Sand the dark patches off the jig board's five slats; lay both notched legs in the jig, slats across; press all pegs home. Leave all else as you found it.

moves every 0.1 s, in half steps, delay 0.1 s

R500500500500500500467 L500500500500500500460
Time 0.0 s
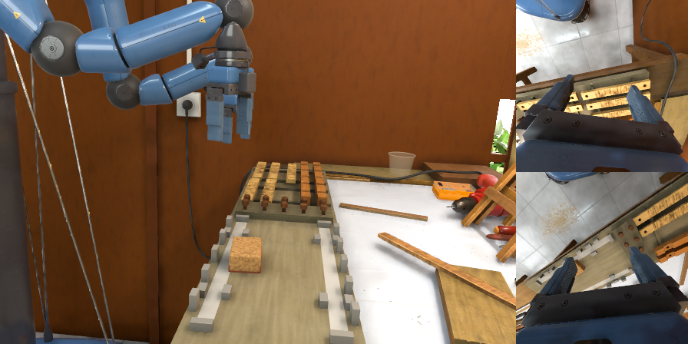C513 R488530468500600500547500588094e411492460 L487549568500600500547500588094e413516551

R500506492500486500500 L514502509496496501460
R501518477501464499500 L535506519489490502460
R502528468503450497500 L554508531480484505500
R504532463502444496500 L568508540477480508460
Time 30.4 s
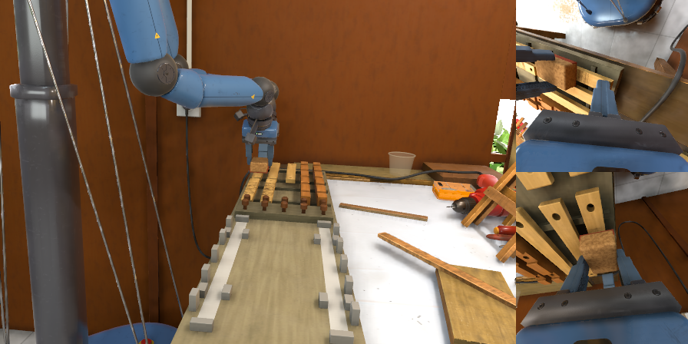C513 R505565572504590543400500509050e447501489 L507569593496589455508545589000e438501589

R500510514
R492510439
R490510405
R491510415
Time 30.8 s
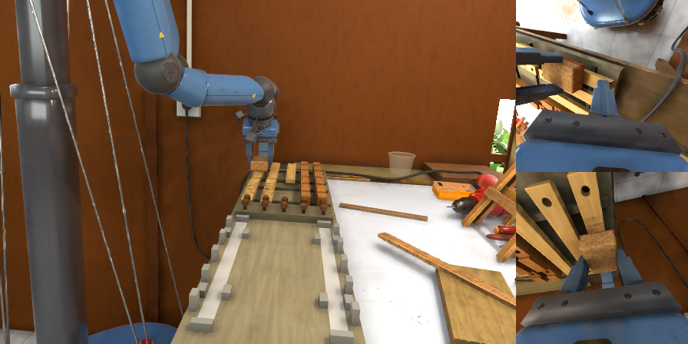C513 R505565571504590543400500509050e448500491 L507569593496589454508546588000e437501589

R498510486
R504510560
R507510592
R507510584
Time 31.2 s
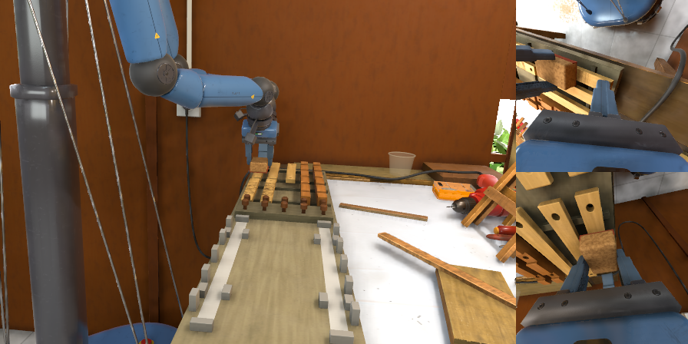C513 R505565573504590543400500509050e447501489 L507569593497589455508545589000e438501589

R500510514
R492510439
R489510403
R490510408
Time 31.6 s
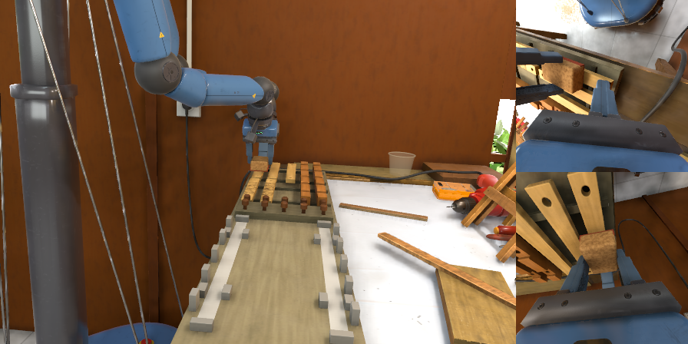C513 R505565571504590543400500509050e448500491 L507569593496589454508546588000e437501589

R495510445
R498510483
hold
hold
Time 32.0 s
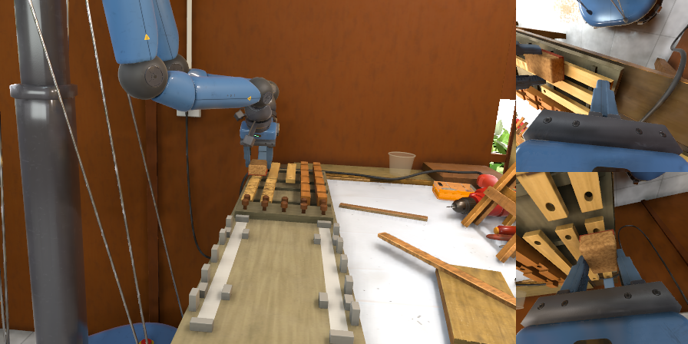C513 R504565562504590543400500509050e443503484 L507569593496589455508546589000e437501589

R499494490 L499492493
R496480476 L498480480
R495480447 L496484452
R490492413 L491494423
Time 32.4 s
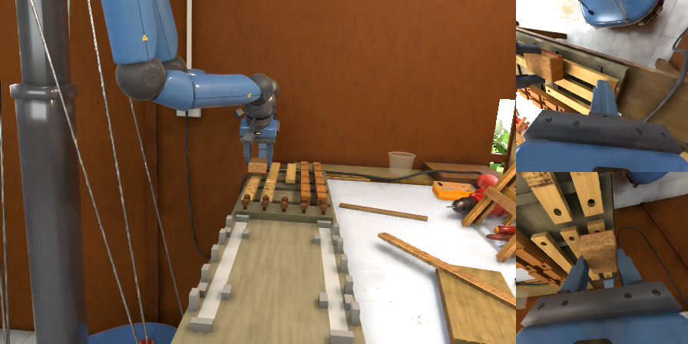C513 R504562558504591542400500509050e441503482 L507566590496589455507545589000e436502588

R486500395 L489498406
R486502389 L487500399
R488502388 L489500398
R489502392 L490500402
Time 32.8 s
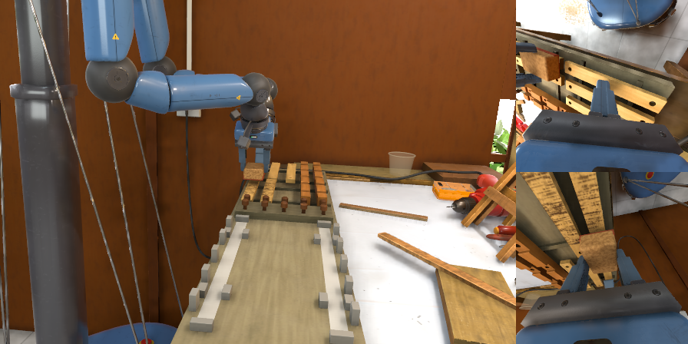C513 R501562534504590542400500509050e430504473 L504566569496589455507545589000e429503583

R490502408 L492502404
R491502423 L490502405497500500500
R495502447 L493502419
R498502472 L493500438
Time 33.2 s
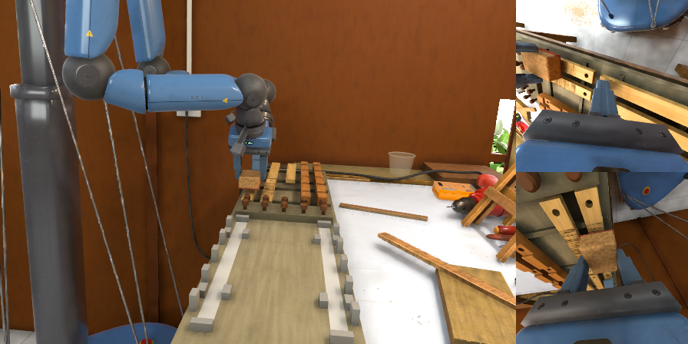C513 R499562515504591542400500509050e420503470 L502567548496589455508545589000e426504580

R500500489 L496500460
L499500479
L500500492
hold
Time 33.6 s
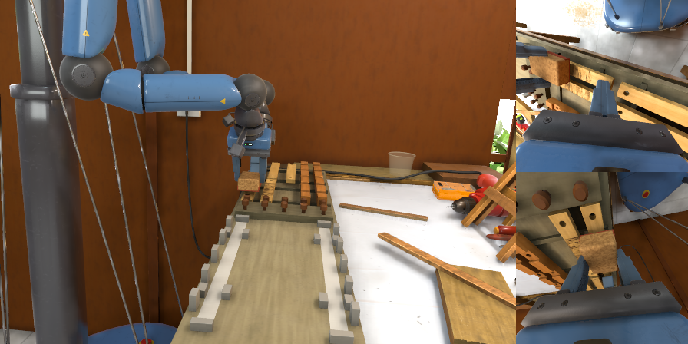C513 R499562513504591542400500509050e419503471 L502567540496589455508546589000e425504579

hold
hold
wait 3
R503500500
hold
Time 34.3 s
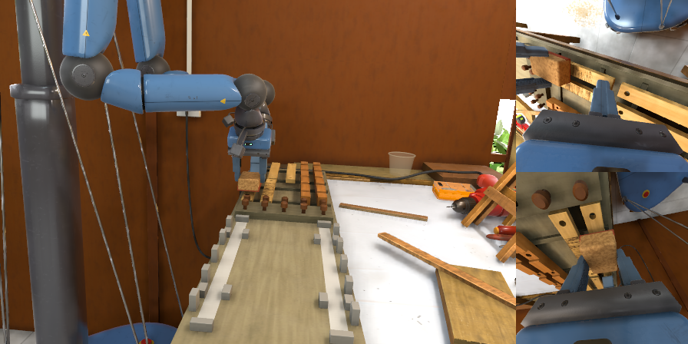C513 R499562513504591542400500509050e419503471 L502567540496589454508546589000e425504579

R500500500
hold
L500500500
R497508500 L500506500
R497516500 L500512500
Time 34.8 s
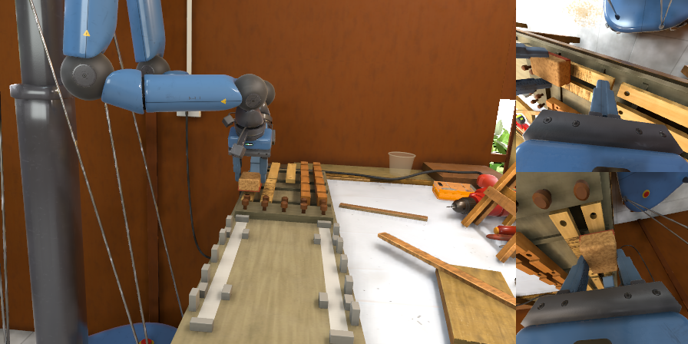C513 R499563513504591542400500509050e419503471 L502567540496589454508546589000e426504579

R500516500 L500512500
R501512504 L500510500
R502510523
R504510545 L500506500
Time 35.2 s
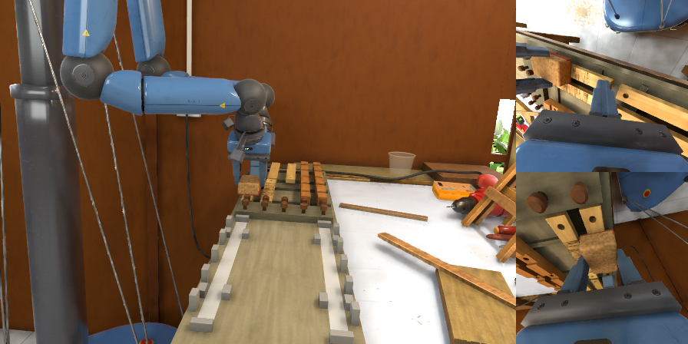C513 R499565514504590543400500509050e419503471 L502569540497589454508546589000e426503579

R506510568
R508510575
R501510516
R493510443
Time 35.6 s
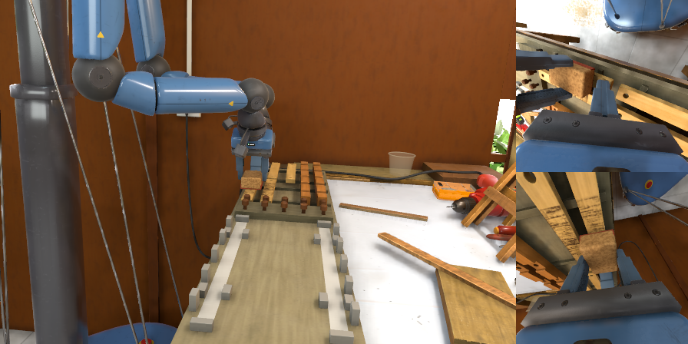C513 R500565526504591542400500509050e425504471 L502569540496589454508546588000e426503579

R490510408
R490510413
R496510481
R505510555
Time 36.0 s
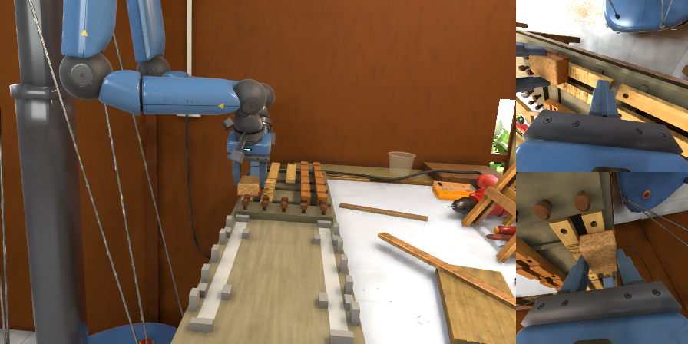C513 R498565511504590543400500509050e419503471 L502569540496589454508546588000e426503579

R509510591
R507510587
R499510517
R493510440
